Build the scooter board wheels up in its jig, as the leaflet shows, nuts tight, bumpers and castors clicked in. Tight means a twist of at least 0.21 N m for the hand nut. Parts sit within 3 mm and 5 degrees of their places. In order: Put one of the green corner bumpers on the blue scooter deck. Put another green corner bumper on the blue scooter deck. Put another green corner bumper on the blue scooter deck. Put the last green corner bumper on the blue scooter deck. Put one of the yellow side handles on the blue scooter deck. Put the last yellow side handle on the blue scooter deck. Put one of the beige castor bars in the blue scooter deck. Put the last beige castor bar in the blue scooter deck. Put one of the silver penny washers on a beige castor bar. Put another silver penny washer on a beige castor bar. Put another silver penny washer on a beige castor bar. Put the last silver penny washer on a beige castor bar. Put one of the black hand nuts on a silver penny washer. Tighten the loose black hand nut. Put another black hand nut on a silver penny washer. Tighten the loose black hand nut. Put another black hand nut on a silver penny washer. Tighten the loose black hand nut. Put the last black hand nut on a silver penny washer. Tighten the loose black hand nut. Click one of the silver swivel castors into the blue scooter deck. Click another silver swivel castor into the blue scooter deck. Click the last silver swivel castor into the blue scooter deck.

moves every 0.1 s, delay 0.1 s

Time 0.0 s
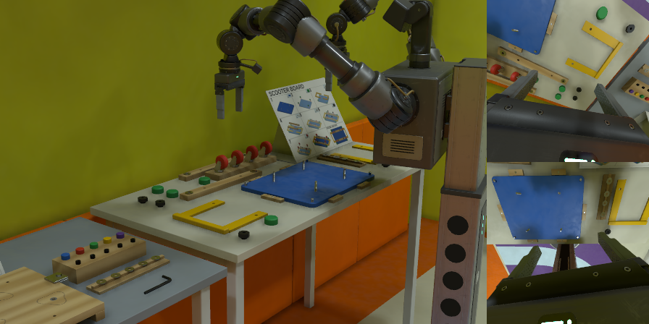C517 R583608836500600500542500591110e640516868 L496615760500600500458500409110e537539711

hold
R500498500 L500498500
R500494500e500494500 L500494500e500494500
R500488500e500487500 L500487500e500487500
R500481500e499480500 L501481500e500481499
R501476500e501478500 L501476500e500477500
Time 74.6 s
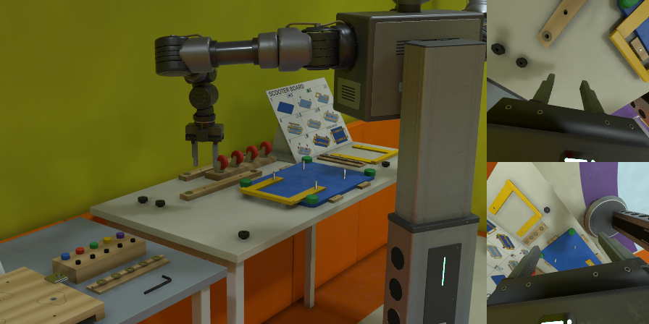C517 R633604840500600500547500412110e693511830 L475654752500600500599500488050e462563702

R500500500 B500500584
B500500582
B500500582
B500500579
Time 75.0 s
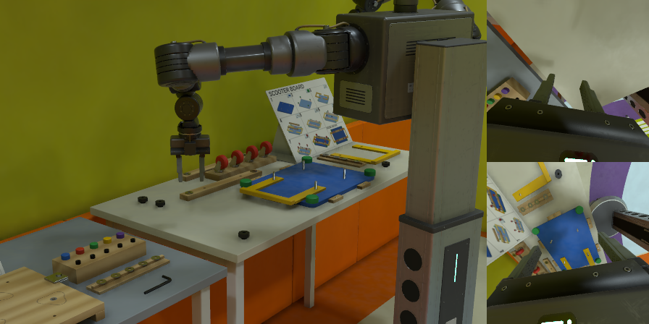C517 R595604837500600500570500428110e652511846 L469655709500600500599500516050e471563653

B500500577
B500500573
B500500570
R501500500 B500500563
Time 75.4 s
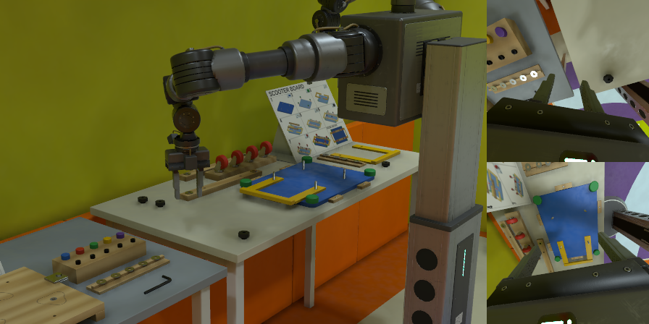C517 R568604828500600500584500445110e621511849 L472655675500600500593500538050e487563621

B500500558
B500500551
L500499501 B500500544
R502500501 B500500537
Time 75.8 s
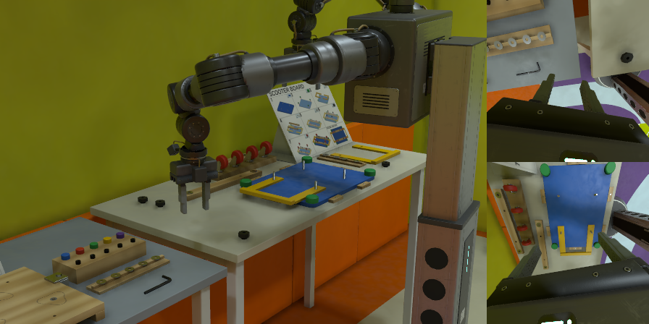C517 R549604817500600500591500459110e599511847 L480655651500600500586500552050e502563600

B500500528
L500500501 B500500519
L500500502 B500500511
R501500502 B503500504
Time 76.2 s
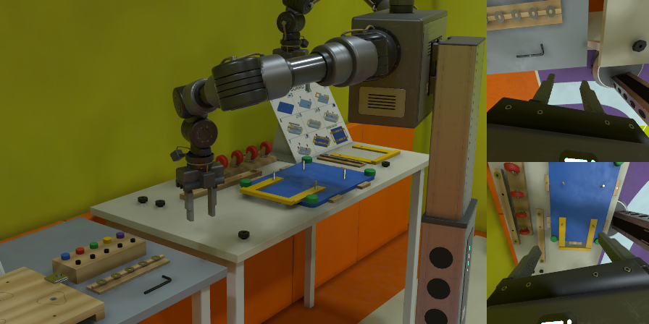C517 R543604813500600500594500465110e590511845 L483655642500600500582500557050e509563593

B513500500
B529500500
B542500500
B550500499
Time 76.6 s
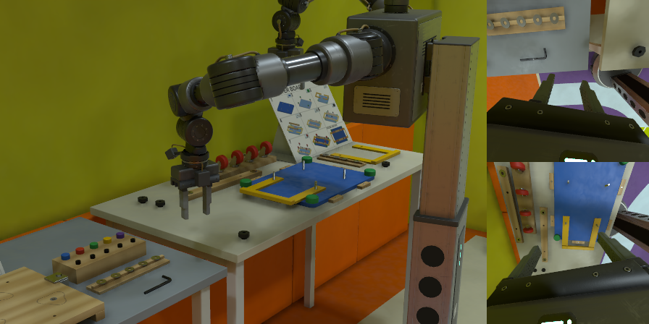C517 R534604817499600500594501465110e580511849 L475654646499600500582500557050e500563597

B549500499
B542500499
B526500500
B510500503
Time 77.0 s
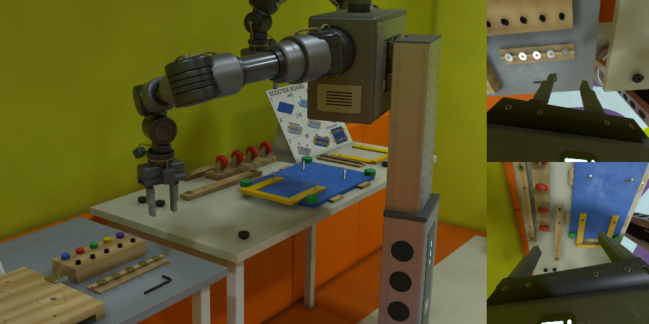C517 R515605825501600500594499465110e564511856 L456655655501600500582499557050e483563604

B501500514
L506497497 B499500530
R501499497 B500500541
L497502499 B500500538
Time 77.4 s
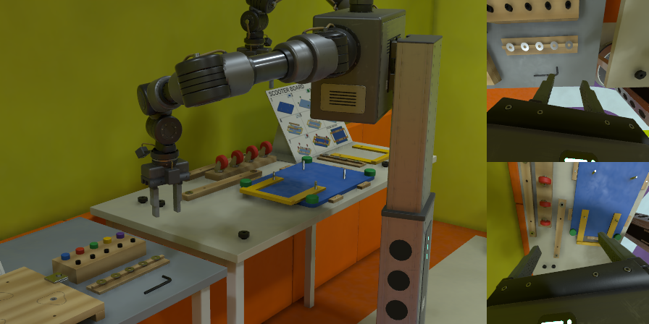C517 R510604818499600500596501472110e554511854 L464654643500600500577500563050e492563596

B500500523
L499500501
R505499503 L502497503
hold
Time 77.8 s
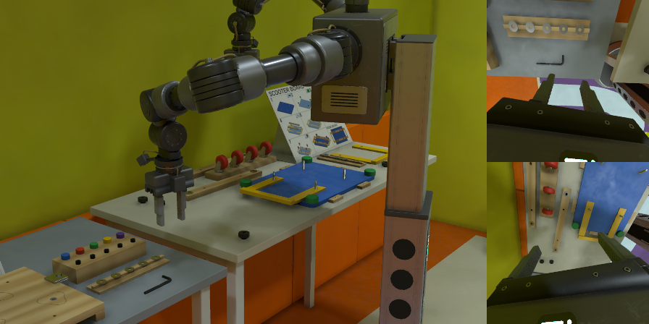C517 R505604814500600500597500476110e548511852 L466655638500600500575500567050e497563592

hold
hold
hold
hold
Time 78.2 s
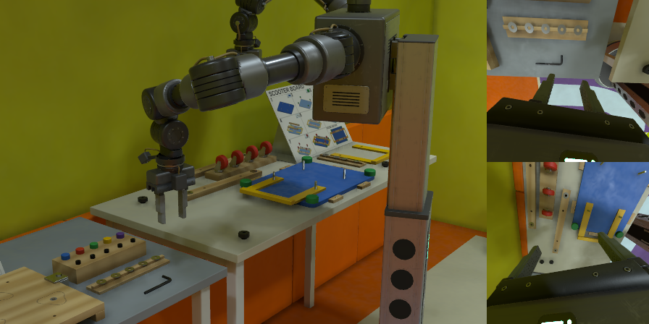C517 R505605814500600500597500476110e548511852 L465655638500600500575500566050e497563592

hold
L502499501
hold
R499500500500500500460
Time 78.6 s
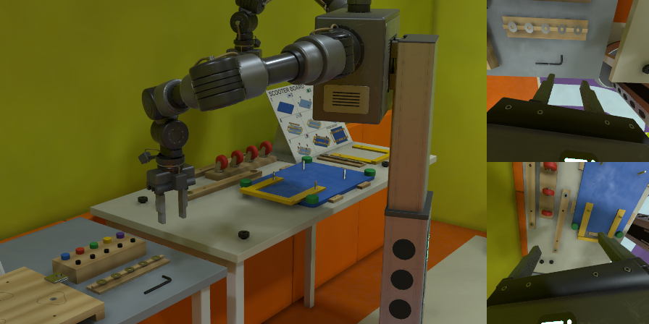C517 R505604814500600500597500476110e548511852 L466654638500600500575500566050e497563592

R502504502500501500460
R508510506500503500460
R518517513500506500460
R526523521500508500473
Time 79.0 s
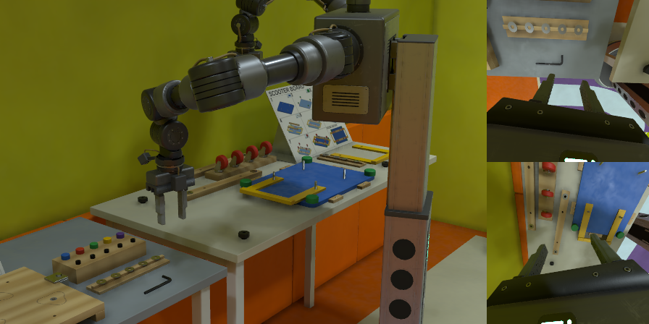C517 R508608816500600500596500472070e550513855 L466655638500600500575500566050e497563592

R534527529500512500500e527530533 L500499501
R541530534500516500500
R544530538500519500500
R546529539500521500500
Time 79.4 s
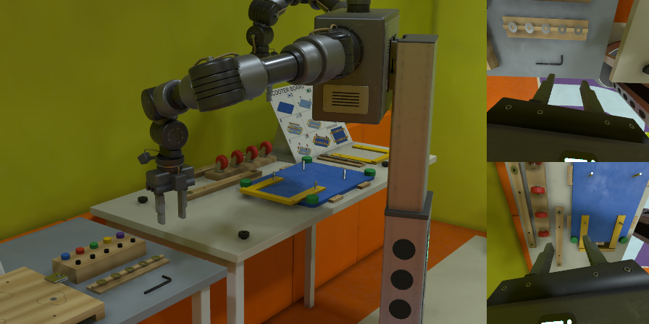C517 R523619830500600500589500454056e563525868 L465654638500600500575500566050e497563592

R546528539500522500500
R547527540500524500500
R546525540500525500500
R547525540500526499500
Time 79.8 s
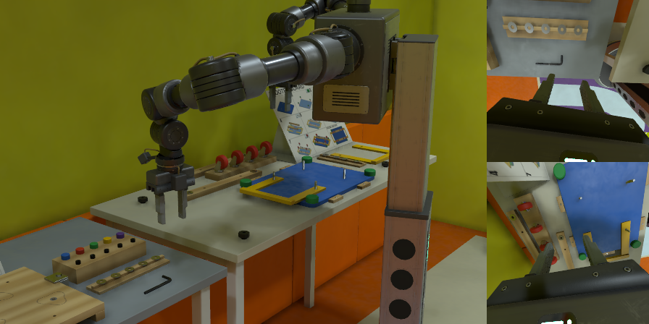C517 R541630846499600499569500428056e587539879 L466654638500600500575500566050e497563592

R547524540501527499500
R546523541501527500500
R546523541501528500500
R547523542500528500500e562537489 Le499500500
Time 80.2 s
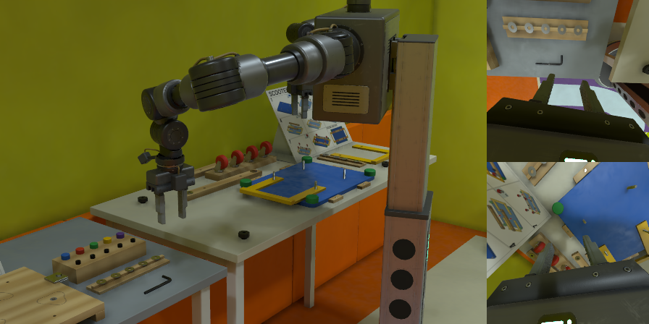C517 R559640862500600500538500407056e614555880 L466654638500600500575500566050e497563592

R547521543500528499500e556526486
R547520544501528499500e547509485 Le499500500
R547520544501528499500e539497486
R547519545501527500500e533488488
